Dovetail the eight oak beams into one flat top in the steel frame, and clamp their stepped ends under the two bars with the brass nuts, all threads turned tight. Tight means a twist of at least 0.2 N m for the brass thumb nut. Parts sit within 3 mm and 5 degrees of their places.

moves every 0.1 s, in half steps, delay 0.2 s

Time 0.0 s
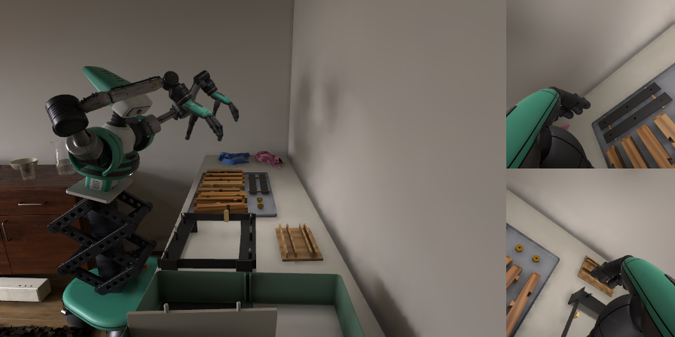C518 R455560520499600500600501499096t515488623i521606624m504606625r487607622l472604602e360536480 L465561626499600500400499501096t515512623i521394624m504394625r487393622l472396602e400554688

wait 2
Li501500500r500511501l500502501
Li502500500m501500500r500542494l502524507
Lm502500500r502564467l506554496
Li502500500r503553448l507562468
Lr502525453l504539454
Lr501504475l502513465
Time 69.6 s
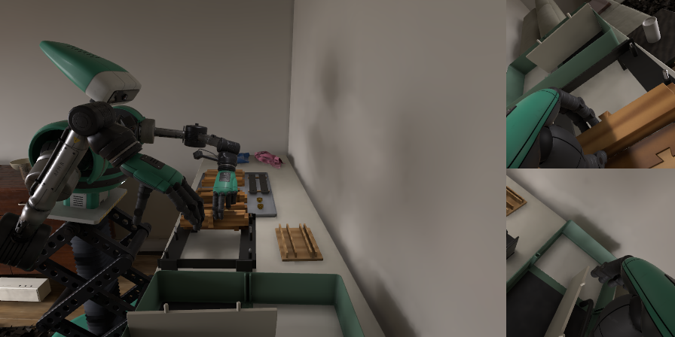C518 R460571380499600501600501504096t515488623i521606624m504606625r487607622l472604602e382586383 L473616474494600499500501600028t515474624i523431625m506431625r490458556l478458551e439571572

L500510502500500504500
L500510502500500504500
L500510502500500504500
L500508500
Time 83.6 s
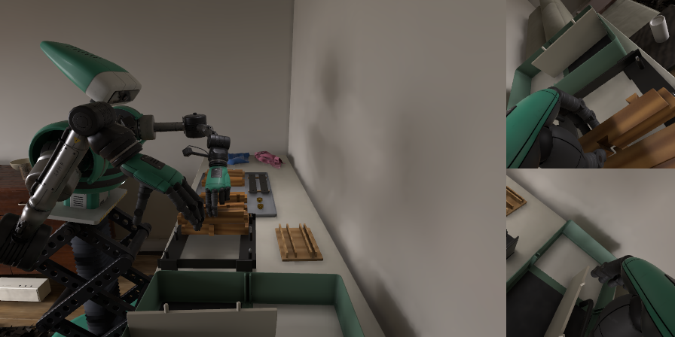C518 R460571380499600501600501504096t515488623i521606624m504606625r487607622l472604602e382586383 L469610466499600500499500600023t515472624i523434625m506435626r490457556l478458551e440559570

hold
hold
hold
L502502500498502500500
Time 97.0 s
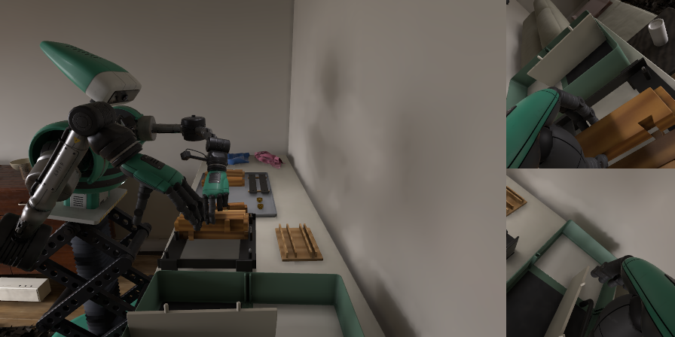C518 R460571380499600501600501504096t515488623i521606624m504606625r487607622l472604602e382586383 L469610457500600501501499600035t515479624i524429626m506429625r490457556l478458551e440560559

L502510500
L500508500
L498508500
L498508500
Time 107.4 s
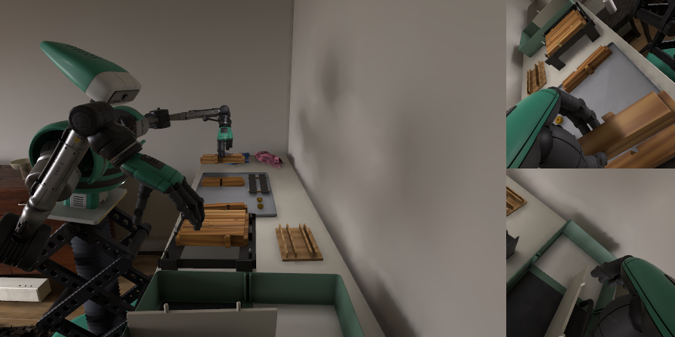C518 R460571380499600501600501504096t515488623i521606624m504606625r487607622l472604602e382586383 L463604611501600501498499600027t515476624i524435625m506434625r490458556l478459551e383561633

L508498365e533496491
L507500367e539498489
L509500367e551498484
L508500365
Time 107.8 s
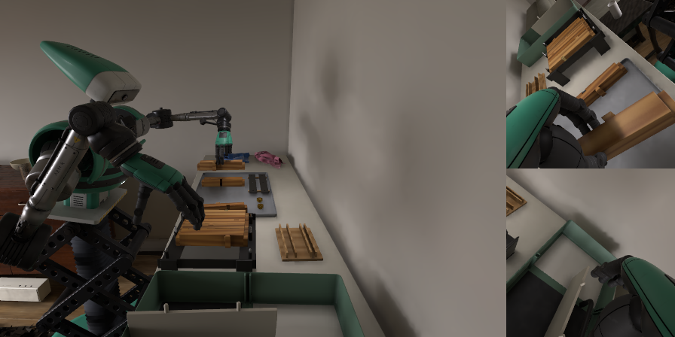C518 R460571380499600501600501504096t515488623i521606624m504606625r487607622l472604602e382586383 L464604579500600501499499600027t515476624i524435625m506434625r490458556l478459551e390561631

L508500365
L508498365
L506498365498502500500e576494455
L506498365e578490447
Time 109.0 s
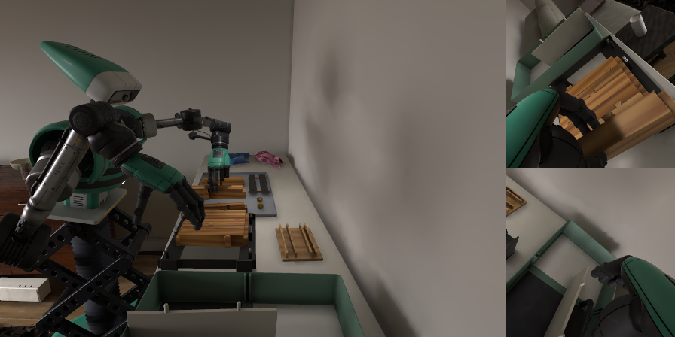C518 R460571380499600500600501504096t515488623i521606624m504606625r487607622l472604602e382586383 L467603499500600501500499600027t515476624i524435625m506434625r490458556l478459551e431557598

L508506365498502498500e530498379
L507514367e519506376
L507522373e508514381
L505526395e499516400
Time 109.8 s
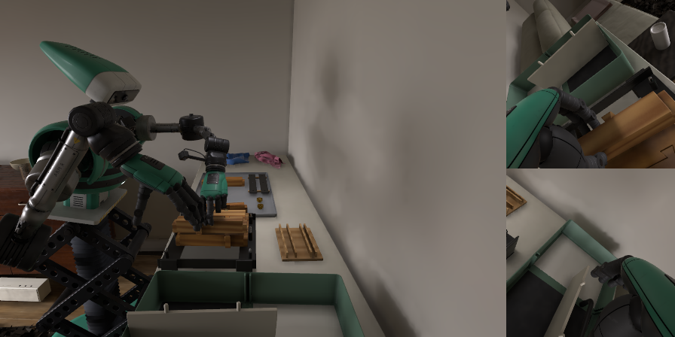C518 R460571380499600501600501504096t515488623i521606624m504606625r487607622l472604602e382586383 L468609450500600501502499600027t515476624i524435625m506434625r490458556l478459551e440558551

hold
L500500498
L502504496498498502500
L504506496496496504500i498512497m500508497r500499500
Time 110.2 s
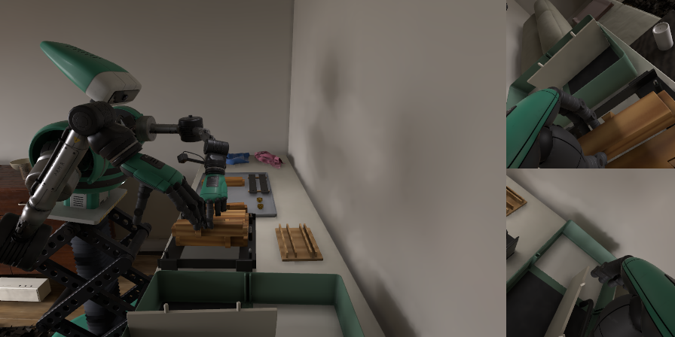C518 R460571380499600501600501504096t515488623i521606624m504606625r487607622l472604602e382586383 L468610448500600500501500600027t515476624i524435625m506434625r490458556l478459551e439559550

L502508498
L500510500
L498510500
L498510500
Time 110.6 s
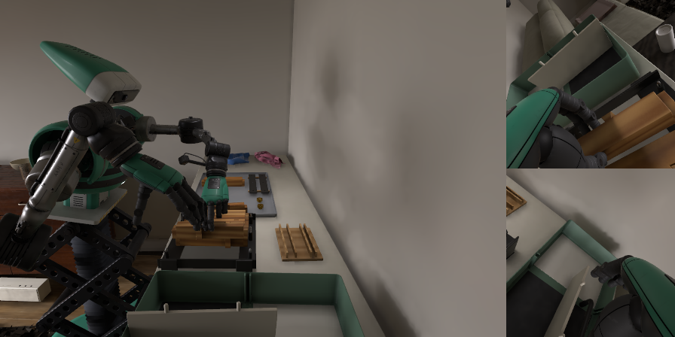C518 R460571380499600501600501504096t515488623i521606624m504606625r487607622l472604602e382586383 L469611447498600498500502600027t515476624i523435626m506434625r490457556l478459551e439560549

L500510500
L502510502
L502510504
L502510504
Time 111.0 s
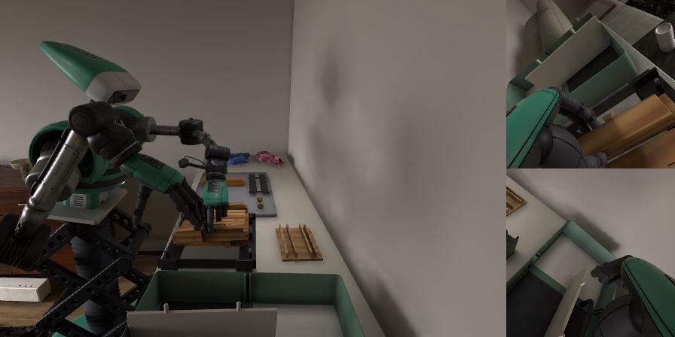C518 R460571380499600501600501504096t515488623i521606624m504606625r487607622l472604602e382586383 L469614447498600498500502600027t515476624i523435626m506434625r490457556l478459551e439562549

L502512504500500502500
L502512504500500504500
L502514504498500504500
L502518504500502504500
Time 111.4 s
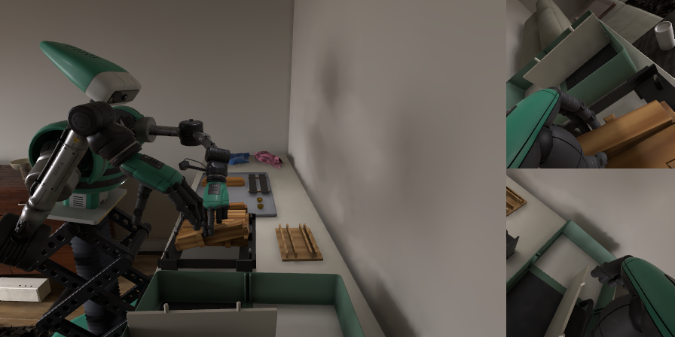C518 R460571380499600501600501504096t515488623i521606624m504606625r487607622l472604602e382586383 L469616447498600498500502600027t515476624i523435626m506434625r490457556l478459551e439563549

L500498500502500498500
L500496500
hold
hold
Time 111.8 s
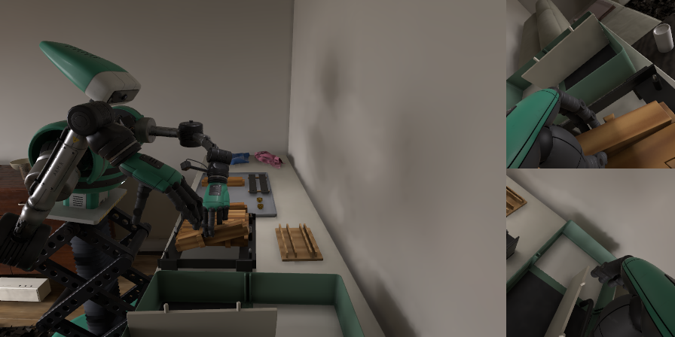C518 R460571380499600501600501504096t515488623i521606624m504606625r487607622l472604602e382586383 L469616448497600498500502600027t515476624i523434626m506434625r490457556l478459551e439564549

hold
hold
L500484500t502480495i499513495
L500470500
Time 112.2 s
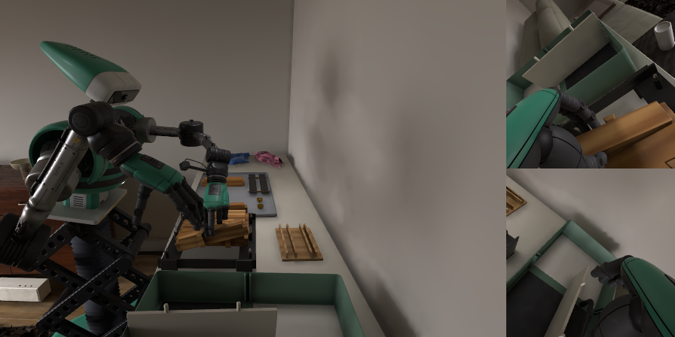C518 R460571380499600501600501504096t515488623i521606624m504606625r487607622l472604602e383586383 L469616448498600499500501600027t515476624i523434626m506434625r490457556l478459551e439563550

L500462500
L498462500
L498462500
L498466500
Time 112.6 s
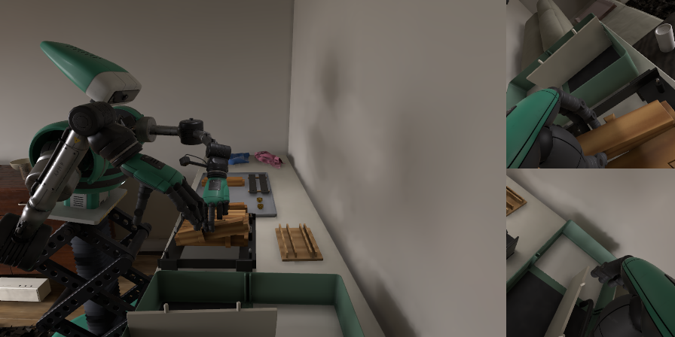C518 R460571380499600501600501504096t515488623i521606624m504606625r487607622l472604602e383586383 L469611448498600499500501600027t515476624i524435625m506434625r490457556l478459551e439561550

L500478500
L500490500
hold
hold
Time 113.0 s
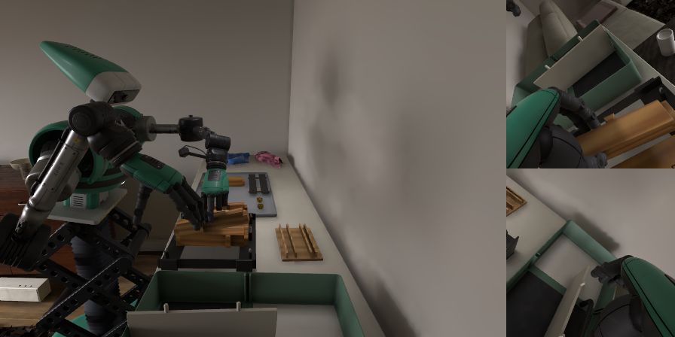C518 R460571380499600501600501504096t515488623i521606624m504606625r487607622l472604602e382586383 L469605448498600498500502600027t515476624i524435625m506434625r490457556l478459551e439559550

hold
L499490512500500498500
L500484524502502498500e500484526
L501490532502502498500
L501502532502502498500
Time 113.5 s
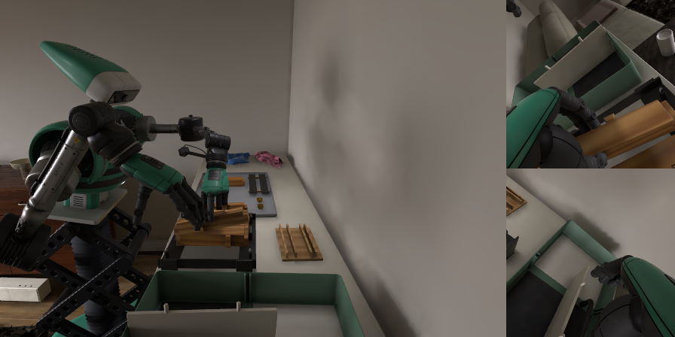C518 R460571380499600501600501504096t515488623i521606624m504606625r487607622l472604602e382586383 L469604448498600499500501600027t515476624i524435625m506434625r490457556l478459551e440558551

L500512520
L499518508
L498520500
L500520500t503479494i498512496
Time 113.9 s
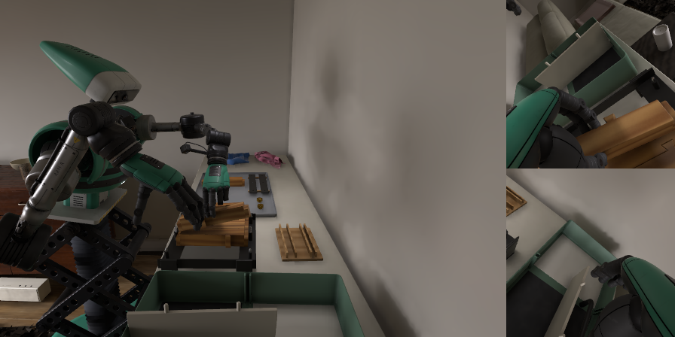C518 R460571380499600501600501504096t515488623i521606624m504606625r487607622l472604602e382586383 L470604454500600499501501600027t514476624i524435625m506434625r490457556l478459551e440557556

L500520500
L500520500
L500512500
hold
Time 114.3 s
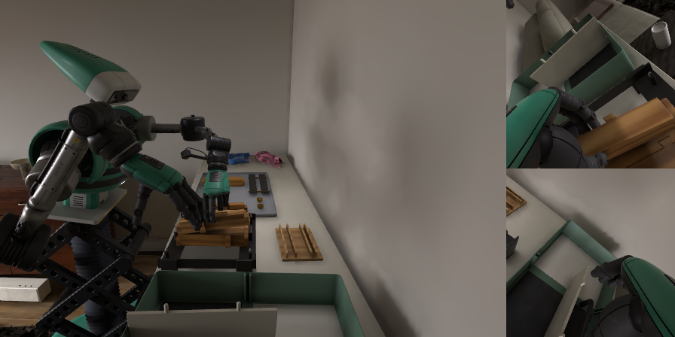C518 R460571380499600501600501504096t515488623i521606624m504606625r487607622l472604602e382586383 L469609454500600500501500600027t515476624i524435625m506434625r490457556l478459551e440560556

hold
hold
L498498500500500498500
L498500500
L500504500
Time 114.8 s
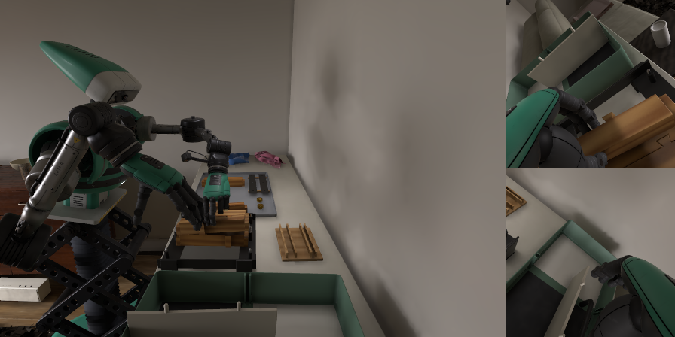C518 R460571380499600501600501504096t515488623i521606624m504606625r487607622l472604602e382586383 L470611454500600500501500600027t515476624i524435625m506434625r490457556l478459551e440561556

L500508500
L500508500
L498508500
L498508500
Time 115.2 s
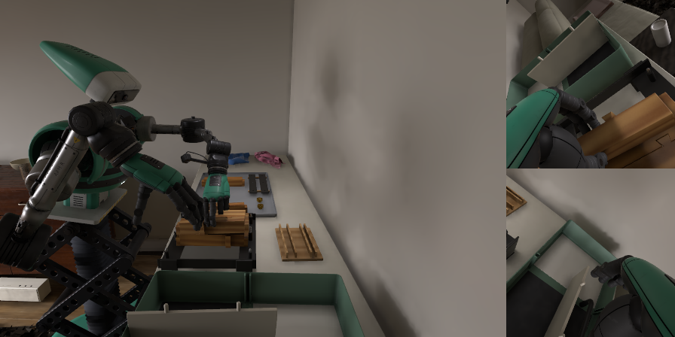C518 R460571380499600501600501504096t515488623i521606624m504606625r487607622l472604602e382586383 L469612454500600500501500600027t515476624i524435625m506434625r490457556l478459551e440561556

L498506502
L500504502
L500504500502500500500
hold
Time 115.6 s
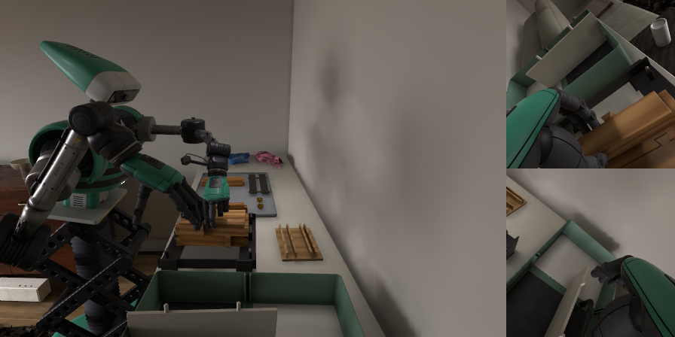C518 R460571380499600501600501504096t515488623i521606624m504606625r487607622l472604602e382586383 L469613454500600499501501600027t515477624i524435625m506434625r490457556l478459551e440562556

hold
L500498500500500500500
hold
hold
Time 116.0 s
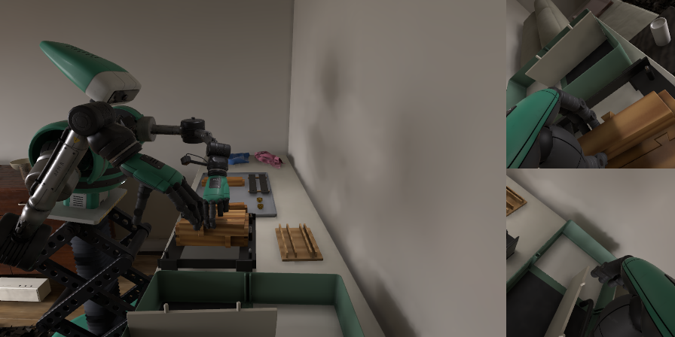C518 R460571380499600501600501504096t515488623i521606624m504606625r487607622l472604602e382586383 L469613454500600500501500600027t515477624i524435625m506434625r490457556l478459551e440562556

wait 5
Lt502485497i499508498m500505498
Lt501496499i500502499m500502499
Lt500501500i500499500m500499500
Lt500501500i500499500m500499500
Lt500501500i500498500m500498500
Lt500502500i500498500m500497500
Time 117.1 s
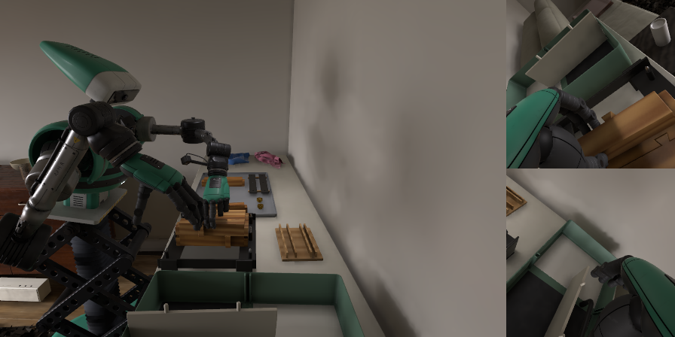C518 R460571380499600501600501504096t515488623i521606624m504606625r487607622l472604602e382586383 L469613454500600500501500600030t515479624i524434625m506433625r490457556l478459551e440562556

Lt500504500i500494500m500494500r500501502l500501502
Li500494500
Lt500501500m500496500r500502506l500502505
Lt500498500r500501504l501501503
Lt500498500
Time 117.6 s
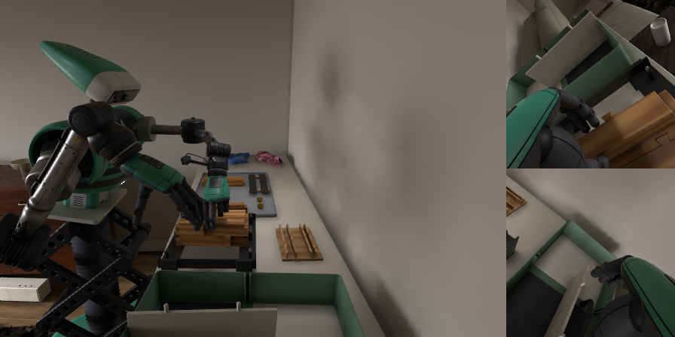C518 R460571380499600501600501504096t515488623i521606624m504606625r487607622l472604602e382586383 L469613454500600500501500600040t515482625i524428625m506427625r490458558l478460553e440562556

Lr500500502l501500502
Lr500500502
Lr500500502
Lr500500502l500500502
Lr500500502
L498498502500502500500
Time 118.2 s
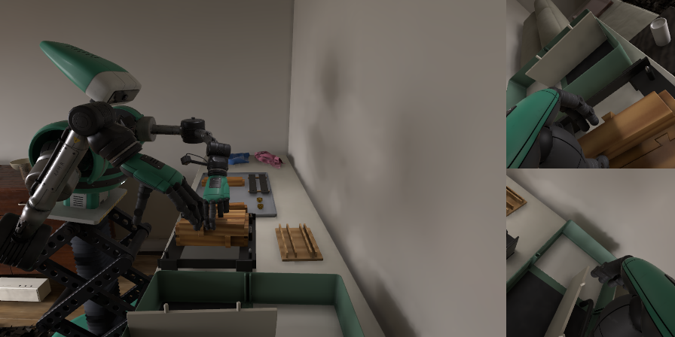C518 R460571380499600501600501504096t515488623i521606624m504606625r487607622l472604602e382586383 L469613454500600500501500600039t515481625i524427625m506426625r490459564l479461558e440562556

L498498504500504500500r500500501l500500501
L498498504500504500500
hold
hold
hold
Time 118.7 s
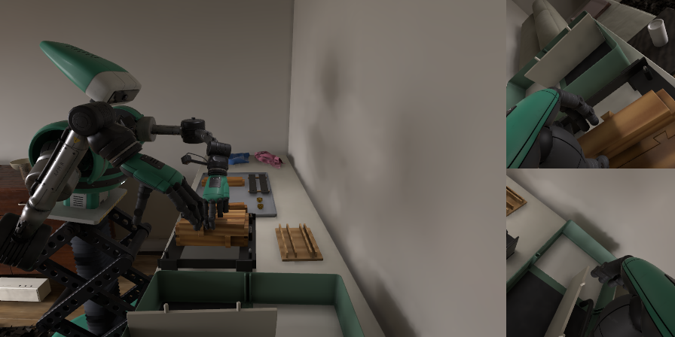C518 R460571380499600501600501504096t515488623i521606624m504606625r487607622l472604602e382586383 L469613455500600500503500600039t515481625i524427625m506426625r490459565l478461559e440562556

hold
Lt500496500i500502501m500503500
Lt500494500i500504501m500505500
Li500504500
Lt500495500i500506500m500505500
L500500500t500500499i500506500m500505500
Li500503500m500501500
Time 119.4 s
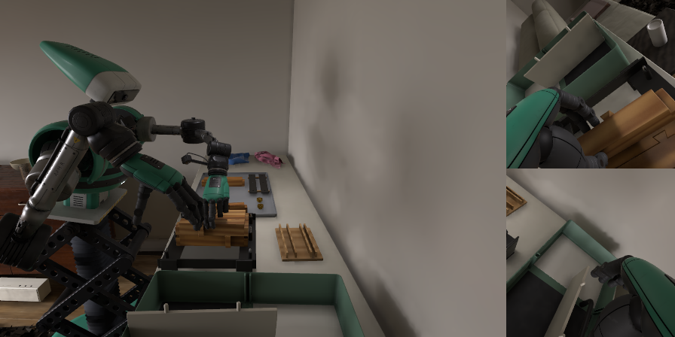C518 R460571380499600501600501504096t515488623i521606624m504606625r487607622l472604602e382586383 L469613455500600500503500600031t515476625i524431626m506431625r490459566l478461560e440562556

Lt501491498i499503499m500503499l501500499
Lt501481496i499505498m500505498r500500497l501500497
Lt502476494i499508497m499508497
Lt502479494i499509497r500500497
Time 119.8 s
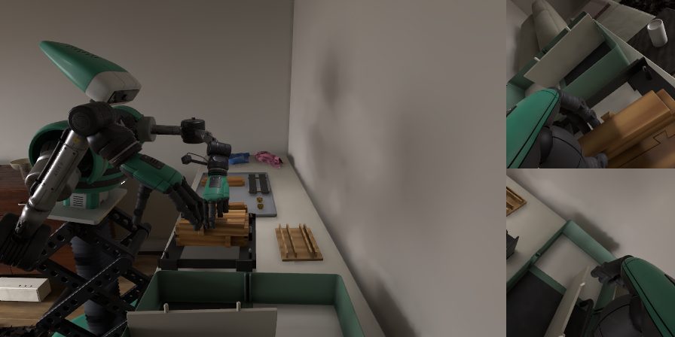C518 R460571380499600501600501504096t515488623i521606624m504606625r487607622l472604602e382586383 L469613455500600500503500600029t515476624i524433626m506433625r490459565l479461559e440562556

Li499511497m499510496r500500497l501500498
Ll501500498
Lr500500497l500500498
L500496498r500500497l500500498
L499486492
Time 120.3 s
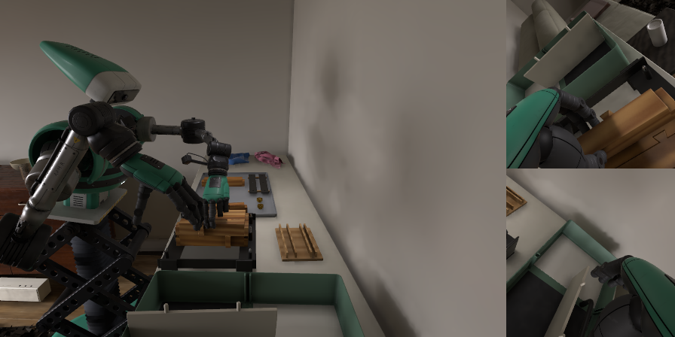C518 R460571380499600501600501504096t515488623i521606624m504606625r487607622l472604602e382586383 L469613455500600500503500600027t515474624i524433625m506433625r490459561l479461555e440562556

L498476482500498500500r500499497l500499498
L497482470
L497490464498498500500
L498496474498498500500r500499499l500499499
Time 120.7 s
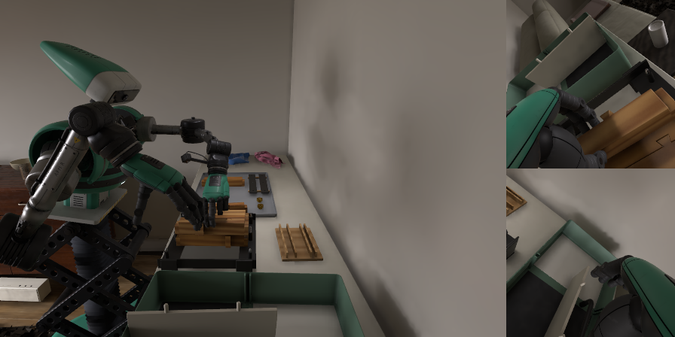C518 R460571380499600501600501504096t515488623i521606624m504606625r487607622l472604602e382586383 L469611453500600500503500600027t515474624i524433625m506433625r490459558l479460553e440561555

hold
hold
Lt501480494r499499499l500499499
hold
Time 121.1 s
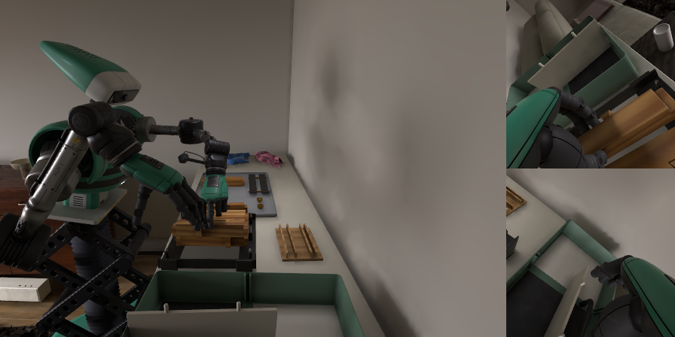C518 R460571380499600501600501504096t515488623i521606624m504606625r487607622l472604602e382586383 L469610448500600499501501600027t515474624i524433625m506433625r490458557l478459552e439561550

L498498500
L498504500
L498508500
L498510500
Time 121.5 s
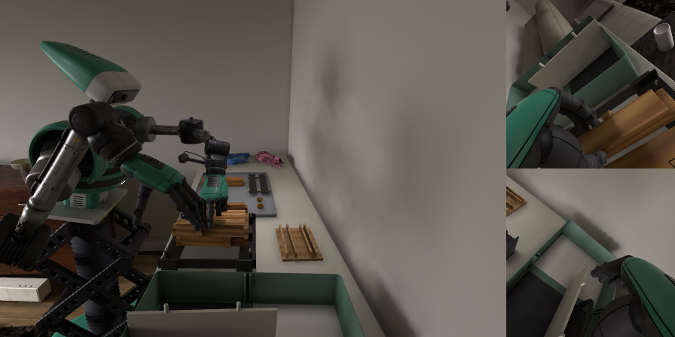C518 R460571380499600501600501504096t515488623i521606624m504606625r487607622l472604602e382586383 L469610448500600499501501600027t515474624i524433625m506433625r490457556l478458551e439561550

L498510500
L500510500
L500510500
L500508502
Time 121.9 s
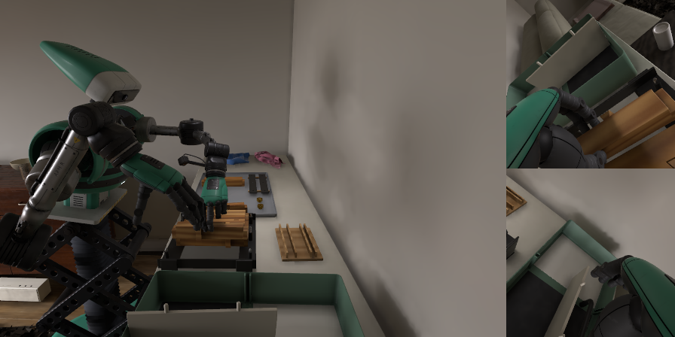C518 R460571380499600501600501504096t515488623i521606624m504606625r487607622l472604602e382586383 L468612448500600499501501600027t515474624i524433625m506433625r490457556l478458551e439563550

L500508502
L500510502
L500510502
L500510502
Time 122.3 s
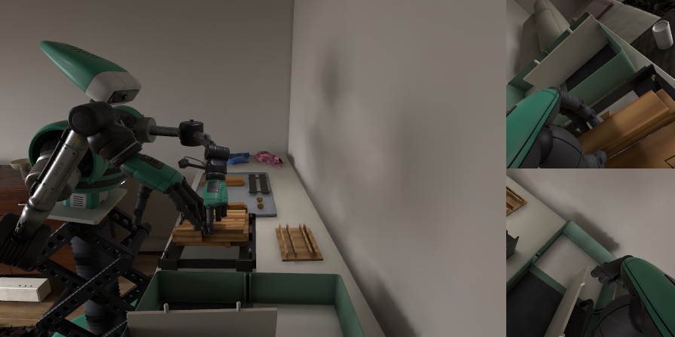C518 R460571380499600501600501504096t515488623i521606624m504606625r487607622l472604602e382586383 L469614448500600499501501600027t515474624i524433625m506433625r490457556l478458551e439564550

L500510502498500502500
L500510502498500504500
L502508502500500504500
L500508502500502504500
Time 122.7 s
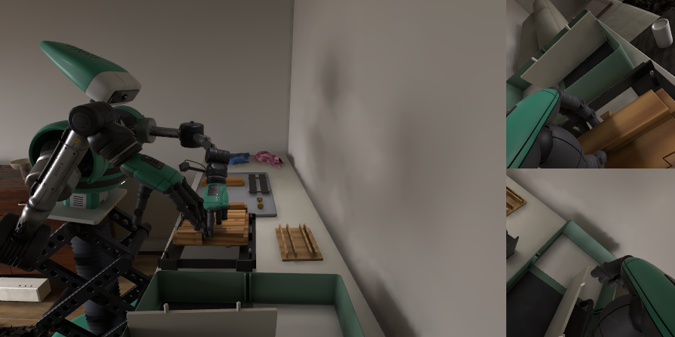C518 R460571380499600501600501504096t515488623i521606624m504606625r487607622l472604602e382586383 L469617448499600499501501600027t515474624i524433625m506433625r490457556l478458551e439566550

L500508502
L500508500e500498498
hold
hold
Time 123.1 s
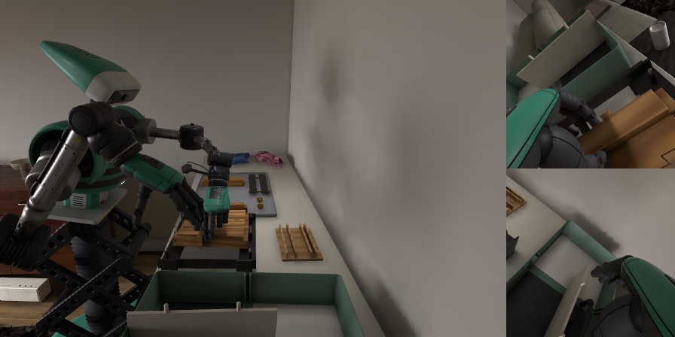C518 R460571380499600501600501504096t515488623i521606624m504606625r487607622l472604602e382586383 L469619448497600499502501600027t515474624i524433625m506433625r490457556l478458551e439567550

hold
Lt501486497i498507498m500507498
Lt500496499i500502499m500502499
Lt500501500i500499500m500499500
L500502502t500502500i501499500m500499500
Lt500502500i500499500m500498500
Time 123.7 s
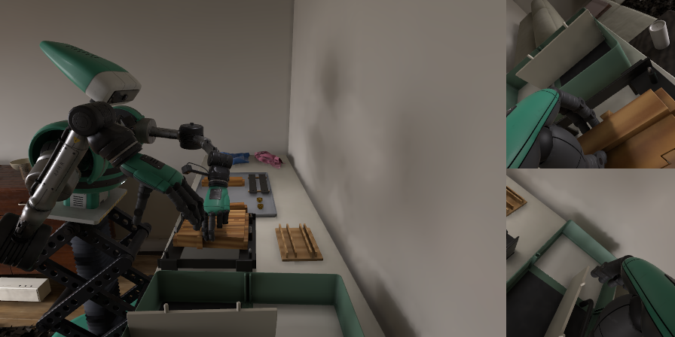C518 R460571380499600501600501504096t515488623i521606624m504606625r487607622l472604602e382586383 L469619448497600499502501600027t515475624i524432625m506432625r490457556l478458551e439566549

Lt500503500i500498500m500498500
Lt500505500i500497500m500497500
hold
Lt500506501
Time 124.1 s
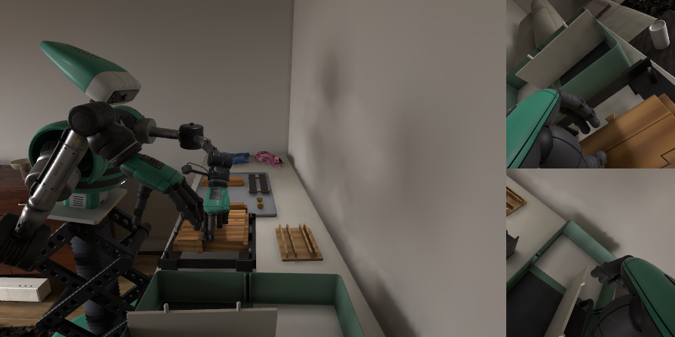C518 R460571380499600501600501504096t515488623i521606624m504606625r487607622l472604602e382586383 L469619448497600499502501600030t515475624i524430625m506430625r490457556l478458551e439566549

hold
Lt500505501
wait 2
L499478506500492500500t500505500i500499500m500499500
L499456516500484500500
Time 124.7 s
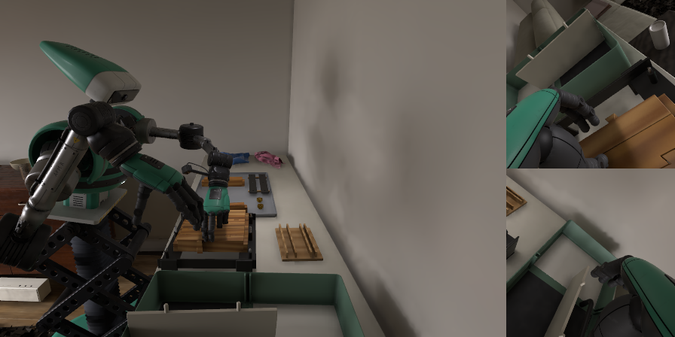C518 R460571380499600501600501504096t515488623i521606624m504606625r487607622l472604602e382586383 L469619448497600499502501600036t515479624i524428625m506428625r490457556l478458551e439566549

L501456536500462500500t500501500r500502502l500501501
L501476554500442500500t500498500r500502506l501502505
L500488564500434500500t500497500i499499500r500500505l500502504e496430573
L498490564500432500500r500501504l501502504
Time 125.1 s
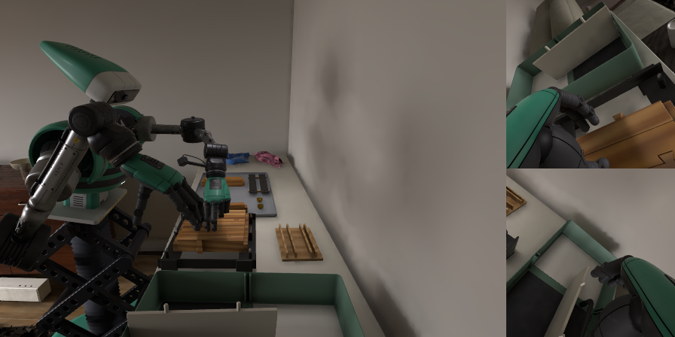C518 R460571380499600501600501504096t515488623i521606624m504606625r487607622l472604602e382586383 L469613454497600499482501598041t515483624i524427625m506427625r490459557l478459551e440561556

L500492564500430500500r500500502l501501504
L499494562500430500500r500500502l501501504
L499496562500430500500r500500502l500500503
L502498564500430502500r500500502
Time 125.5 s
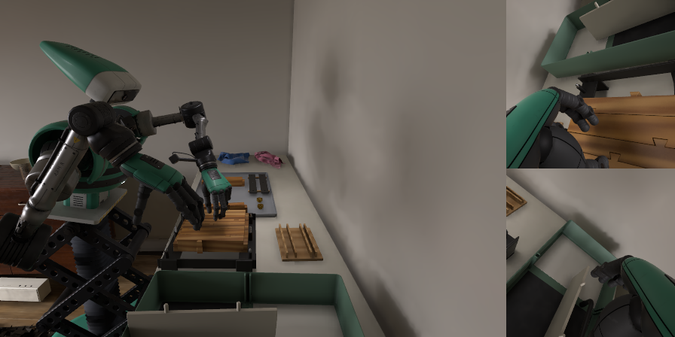C518 R460571380499600501600501504096t515488623i521606624m504606625r487607622l472604602e382586383 L469611467499600497437501578039t515481624i524426625m506427625r490459562l479461557e439547569

L502500564502430502500r500500502e491474511
L502500564502430502500r500500502
L502498564502430500500
L500502564502430502500
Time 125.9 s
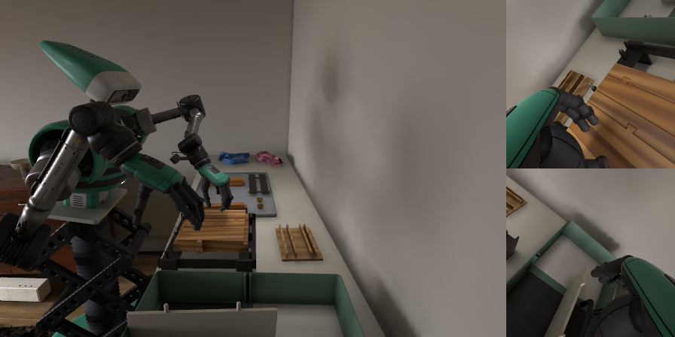C518 R460571380499600501600501504096t515488623i521606624m504606625r487607622l472604602e382586383 L470611483500600497405501532039t515481624i523426625m506427625r490459565l478461559e436540575

L502500564504430502500e499488490
L502500564504430502500e501490488
L499500562502430502500e501496490
L500500564502428502500e503500494
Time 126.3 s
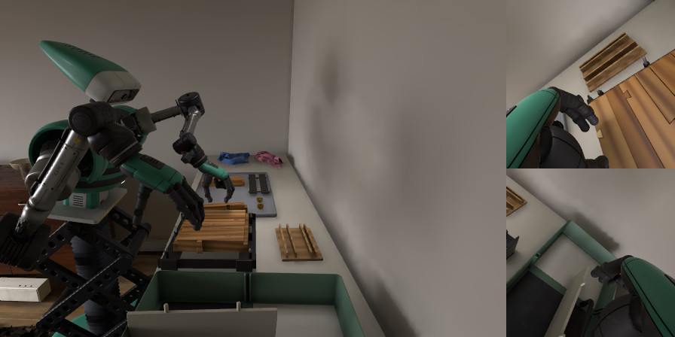C518 R460571380499600501600501504096t515488623i521606624m504606625r487607622l472604602e382586383 L470611495501600498401501488039t515481624i523426625m506427625r490459566l478461559e435539576

L500500564502428502500e503500494
L500502564502430504500e502504500
L502504564502430504500
L502510564502430504500
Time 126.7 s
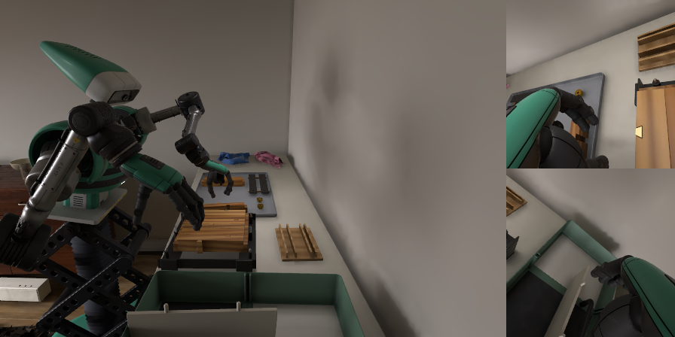C518 R460571380499600501600501504096t515488623i521606624m504606625r487607622l472604602e382586383 L470611508502600498419501441039t515481624i523426625m506427625r490459566l478461559e435538575

L500526564500430504500e502510504
L500538564500430504500e502504498
L502548564500430502500e504518504
L501556562502432502500e507536511
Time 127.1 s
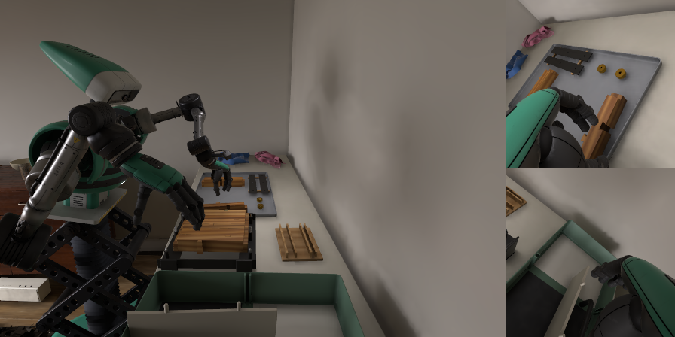C518 R460571380499600501600501504096t515488623i521606624m504606625r487607622l472604602e382586383 L471615522501600499458499409039t515481624i523426625m506427625r490459566l478461559e436540576

L501552556500440502500e505538516
L500544546500450502500e503532514
L500524526500472500500
L499508508500490500500
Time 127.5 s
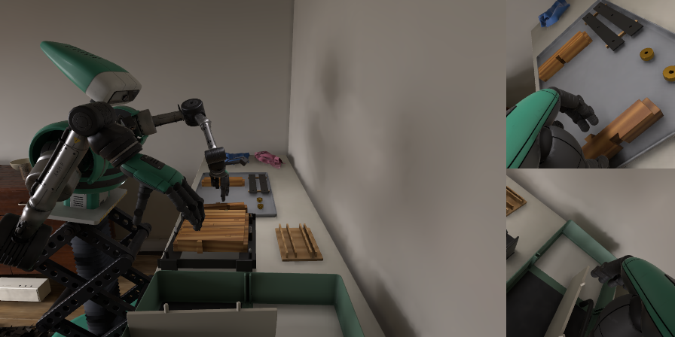C518 R460571380499600501600501504096t515488623i521606624m504606625r487607622l472604602e383586383 L471626534500600500503500400039t515481624i523426625m506427625r490459566l478461559e437546578

hold
hold
L498516500
L498532500
